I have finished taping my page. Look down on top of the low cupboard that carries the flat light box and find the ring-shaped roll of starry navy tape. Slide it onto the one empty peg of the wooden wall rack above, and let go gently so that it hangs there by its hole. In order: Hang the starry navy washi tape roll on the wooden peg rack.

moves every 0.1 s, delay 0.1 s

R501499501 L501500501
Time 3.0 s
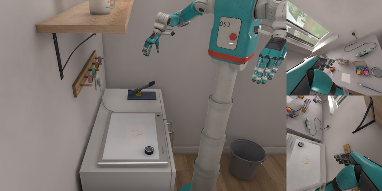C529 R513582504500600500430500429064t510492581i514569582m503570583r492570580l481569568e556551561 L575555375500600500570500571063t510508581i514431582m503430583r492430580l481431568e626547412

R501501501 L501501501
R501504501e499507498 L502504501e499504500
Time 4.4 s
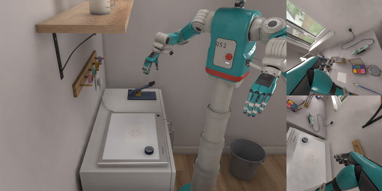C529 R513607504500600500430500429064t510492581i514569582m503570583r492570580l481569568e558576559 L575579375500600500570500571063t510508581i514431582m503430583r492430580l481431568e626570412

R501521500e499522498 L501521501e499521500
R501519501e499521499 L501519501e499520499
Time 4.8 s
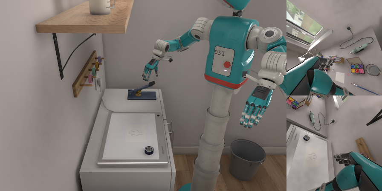C529 R513617504500600500430500429064t510492581i514569582m503570583r492570580l481569568e558588559 L575589375500600500570500571063t510508581i514431582m503430583r492430580l481431568e626581412

R501520501e499523498 L502521501e499522499
R501521501e499523498 L501521501e498522499
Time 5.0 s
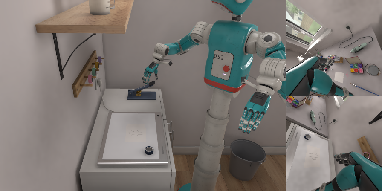C529 R513621504500600500430500429064t510492581i514569582m503570583r492570580l481569568e558593559 L575594375500600500570500571063t510508581i514431582m503430583r492430580l481431568e626586412

R501521501e499522499 L501520501e498521499
R501521501e499522499 L501521501e498521499
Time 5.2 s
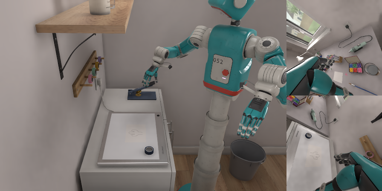C529 R513626504500600500430500429064t510492581i514569582m503570583r492570580l481569568e558597558 L575598375500600500570500571063t510508581i514431582m503430583r492430580l481431568e626591412

R501521501e499523498 L501521500e499522499
R501521501e499523498 L501521501e498522499
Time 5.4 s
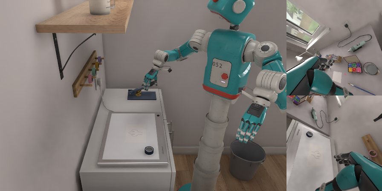C529 R513630504500600500430500429064t510492581i514569582m503570583r492570580l481569568e559602558 L575603375500600500570500571063t510508581i514431582m503430583r492430580l481431568e626595411

R501521500e499522499 L501521501e498522499
R501521500e499522499 L501522501e499522499
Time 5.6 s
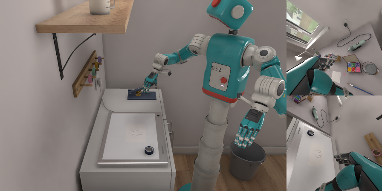C529 R513635504500600500430500429064t510492581i514569582m503570583r492570580l481569568e559607558 L575608375500600500570500571063t510508581i514431582m503430583r492430580l481431568e626600411

R501521501e499523498 L501522501e499522499
R501521501e499523498 L502520501e498522499
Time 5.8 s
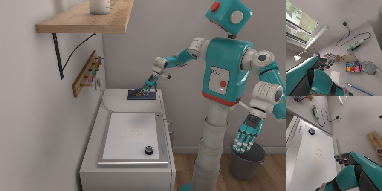C529 R513640504500600500430500429064t510492581i514569582m503570583r492570580l481569568e559612558 L575612375500600500570500571063t510508581i514431582m503430583r492430580l481431568e626605411

R501520501e499522499 L502520501e498522499
R501521501e499522499 L501521501e499522499
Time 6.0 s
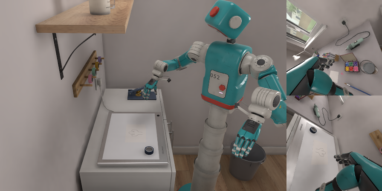C529 R513644504500600500430500429064t510492581i514569582m503570583r492570580l481569568e559616558 L575617375500600500570500571063t510508581i514431582m503430583r492430580l481431568e626609411

R501520501e499523498 L501520501e498521499
R501517500e499522498 L501517500e497520498
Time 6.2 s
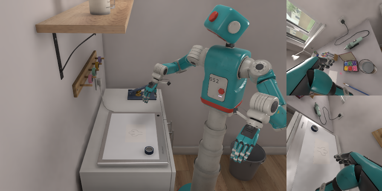C529 R513648504500600500430500429064t510492581i514569582m503570583r492570580l481569568e559621557 L575621375500600500570500571063t510508581i514431582m503430583r492430580l481431568e626614411

R501513500e498519499 L501512500e497516498
R501508501e498513499 L501508501e498511498
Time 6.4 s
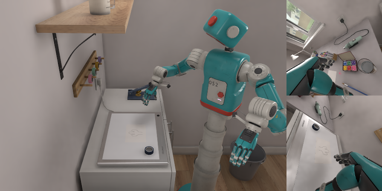C529 R513651504500600500430500429064t510492581i514569582m503570583r492570580l481569568e559625557 L575624375500600500570500571063t510508581i514431582m503430583r492430580l481431568e626618410

R501503501
hold
